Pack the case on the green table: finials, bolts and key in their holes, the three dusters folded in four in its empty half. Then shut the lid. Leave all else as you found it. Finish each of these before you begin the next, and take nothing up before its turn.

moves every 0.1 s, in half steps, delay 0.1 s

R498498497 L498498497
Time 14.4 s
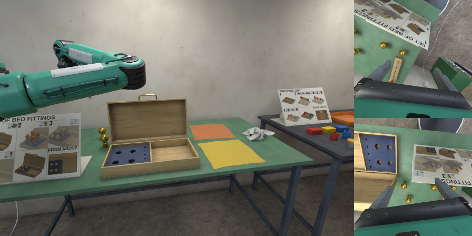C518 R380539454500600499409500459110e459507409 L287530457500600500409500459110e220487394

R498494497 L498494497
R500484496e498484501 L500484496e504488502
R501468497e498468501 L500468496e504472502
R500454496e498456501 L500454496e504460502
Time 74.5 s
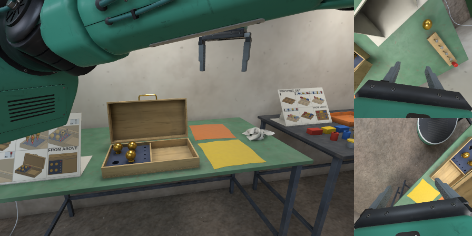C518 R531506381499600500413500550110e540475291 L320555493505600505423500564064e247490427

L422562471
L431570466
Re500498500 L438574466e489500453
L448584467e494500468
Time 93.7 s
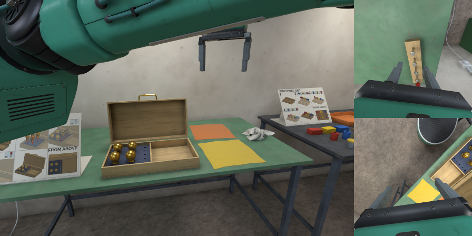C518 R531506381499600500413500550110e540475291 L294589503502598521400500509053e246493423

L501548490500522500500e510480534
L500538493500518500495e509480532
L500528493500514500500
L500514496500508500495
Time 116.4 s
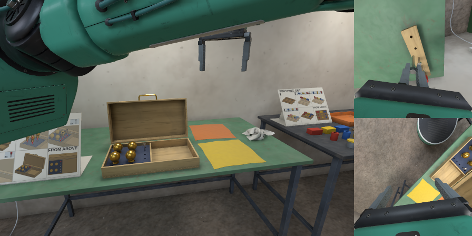C518 R531506381499600500413500550110e540475292 L295580514506598520404500527015e248487431

L563424484
L568428483
L568428483
L569428482
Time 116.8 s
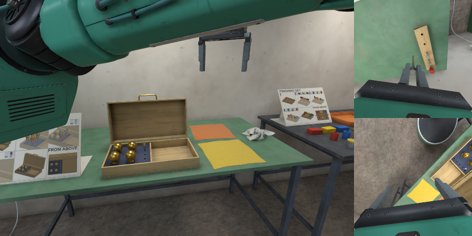C518 R531506381499600500413500550110e540475292 L307565511505598520404500527015e248487431

L570432480
L576442474
L580450469
L584462464
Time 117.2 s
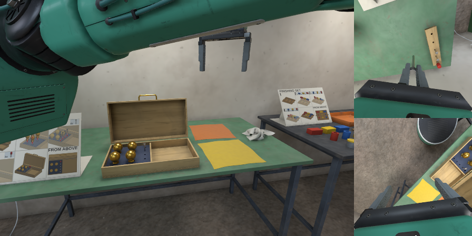C518 R531506381499600500413500550110e540475292 L323552507505598520404500527015e251487436

L588470459
L587478454
L587480454
L587480454502500499500
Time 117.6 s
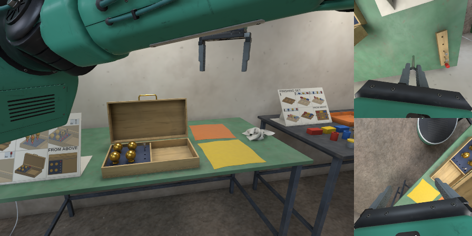C518 R531506381499600500413500550110e540475292 L340546498505598520404499527015e256487447

L588480456
Re499498503 L587480454e553494573
L587480454499500498500
L587480454
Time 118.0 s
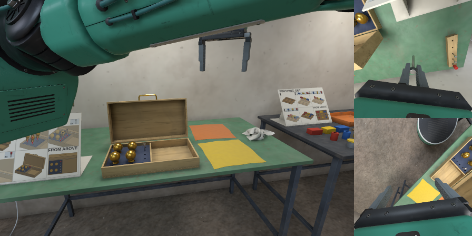C518 R531506381499600500413500550110e540475291 L359542490505598521404499526015e267487461

L587482454
L587482454
L589484453
L589490453e603486570
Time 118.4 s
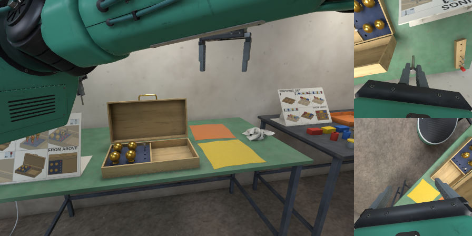C518 R531506381499600500413500550110e540475291 L377539480505598520404500526015e284485477

L590498455e607488565
L588506456e612496557
L587514454e616502549
L585518455e614504542
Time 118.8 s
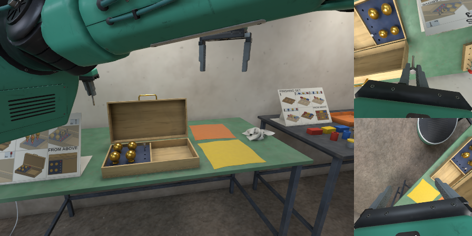C518 R531506381499600500413500550110e540475291 L396539471505598520404500526015e307483489

L585520455
L586520457
L586520457
L584520457
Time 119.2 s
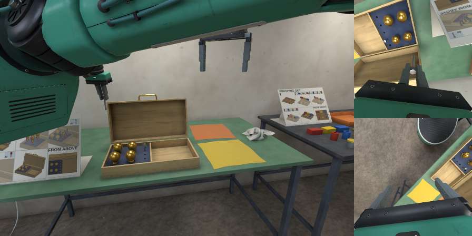C518 R531506381499600500413500550110e540475291 L414544463505598520404499526015e332486495

L584520457e614512504
L585524458e611510496
L582532462
L576544471
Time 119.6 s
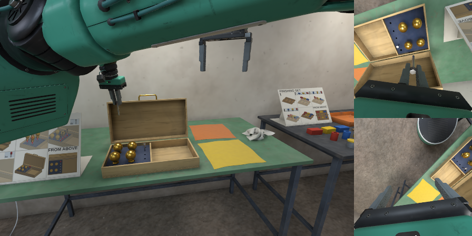C518 R531506381499600500413500550110e540476291 L432549454505598520404499526015e355489494

L569556482
L560570493
L550580504
L543584508e537548484
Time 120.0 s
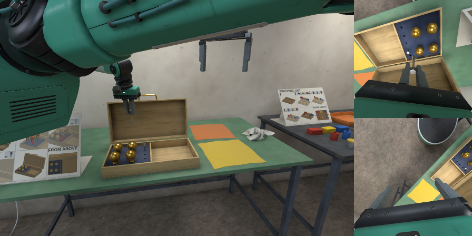C518 R531506381499600500413500550110e540475291 L447562451505598520404499526015e369498491

L537588510e536544482
L530590510
L521592510
L510588508
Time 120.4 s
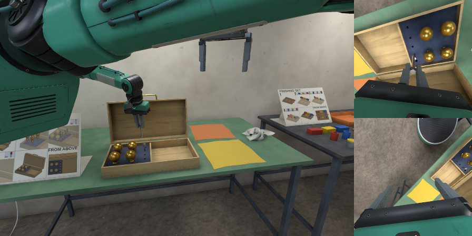C518 R531506381499600500413500550110e540475291 L455581453505598520404499526015e375508488

L500580507
L494564506e501534490
L493544504e503518493
L496520500
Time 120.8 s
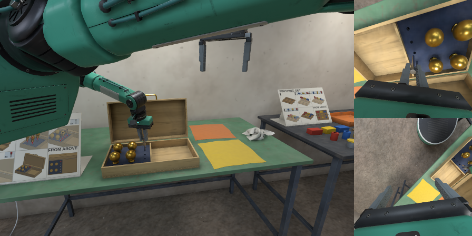C518 R531506381499600500413500550110e540475291 L456596454505598520404500526015e375515486

L497506499
hold
hold
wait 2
L494498499
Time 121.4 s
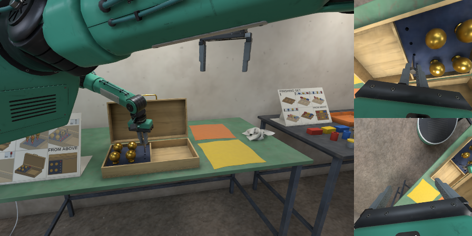C518 R531506381499600500413500550110e540475291 L456598454506598520404500527015e375515485

L493498500
hold
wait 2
L497500499
L497502499
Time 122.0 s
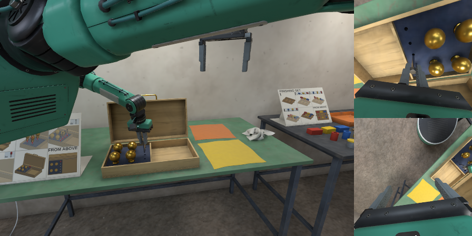C518 R531506381499600500413500550110e540475291 L455598454505598520404500527015e374516486

L497506499
L497508499
L497508499
L497508499
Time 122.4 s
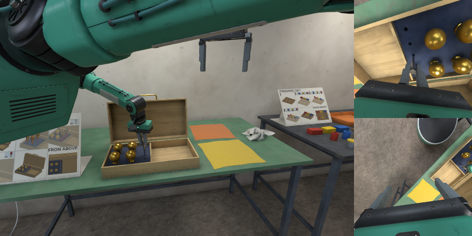C518 R531506381499600500413500550110e540475291 L455600454505598520404500527015e374517485

L499508498
L499508498
L497506499
L496506500
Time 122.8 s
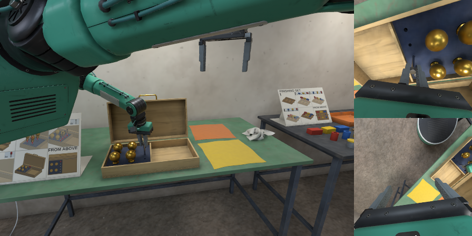C518 R531506381499600500413500550110e540475291 L455601454505598520404500527015e375518485

hold
hold
hold
L497504499
L496502498
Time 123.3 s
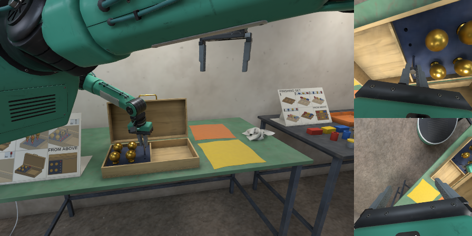C518 R531506381499600500413500550110e540475291 L455601454506598520404500527015e374518485

L494500499
L496500500
L497502502500498500500
L497504502
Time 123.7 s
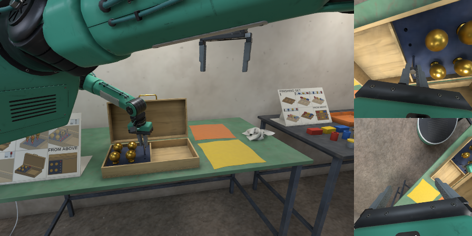C518 R531506381499600500413500550110e540475291 L455601454506598520403500526015e374518485

L496506500
hold
L496508500
hold
hold
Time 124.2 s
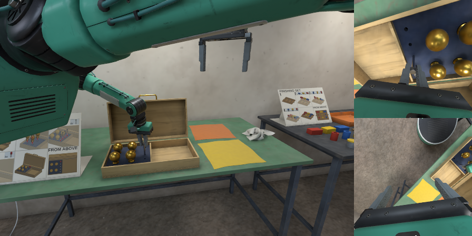C518 R531506381499600500413500550110e540475291 L455601455506598520403500526015e374518485

L496506500
L496504500
L496498500
L494494499
L496492498
L497490499
hold
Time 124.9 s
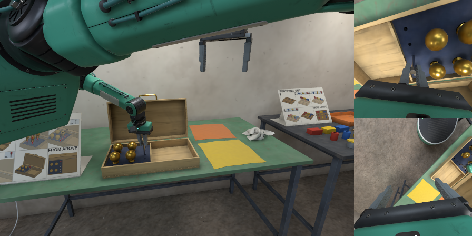C518 R531506381499600500413500550110e540475291 L455600455505598520403500526015e374517485

L497496499
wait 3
L500500500
hold
L498502501500502500500
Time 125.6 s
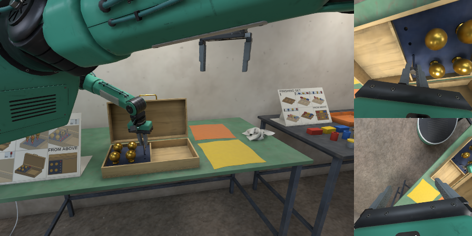C518 R531506381499600500413500550110e540475291 L455600455505598520403500526015e374517485

L497500499
hold
hold
L497500499
L497502499
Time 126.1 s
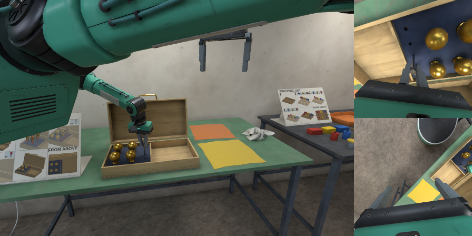C518 R531506381499600500413500550110e540475291 L455600455506598520404500527015e374518485

L497506499
L497506499
L497506499
hold
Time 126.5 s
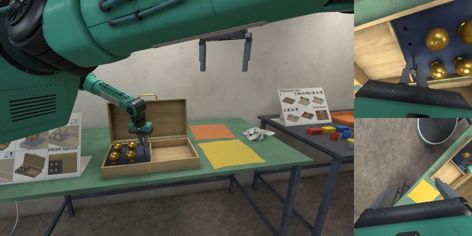C518 R531506381499600500413500550110e540475291 L455602455506598520404500527015e374518485

hold
hold
L497502499
L497508499
L496512498e505504497
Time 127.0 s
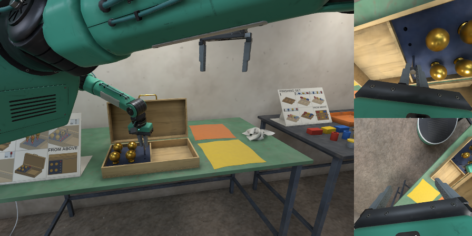C518 R531506381499600500413500550110e540475291 L455603455506598520404500527015e374519484

L499514498e508504495
L499516498e507506496
L496516498
L496512498
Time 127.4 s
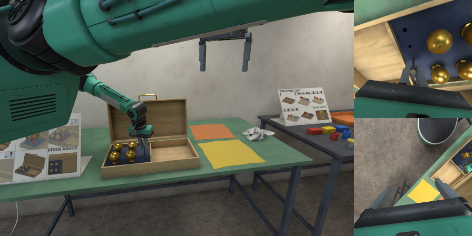C518 R531506381499600500413500550110e540475291 L455606455505598520404500527015e375520484

L497508499500498500500
hold
hold
L497498499
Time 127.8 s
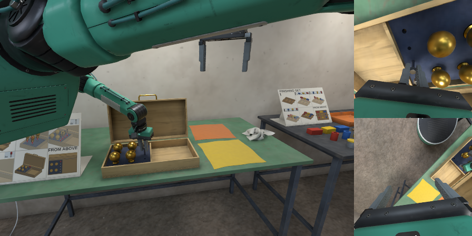C518 R531506381499600500413500550110e540475291 L455608455505598520403500526015e375521483

hold
L497498499500500500511
hold
hold
hold
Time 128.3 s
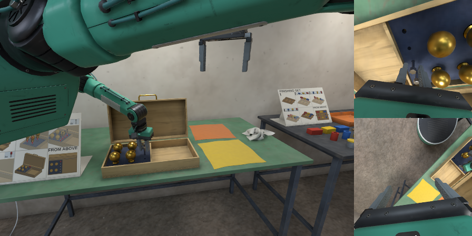C518 R531506381499600500413500550110e540475291 L455608455505598520403500526026e375521483

hold
hold
L497482499
L498462497
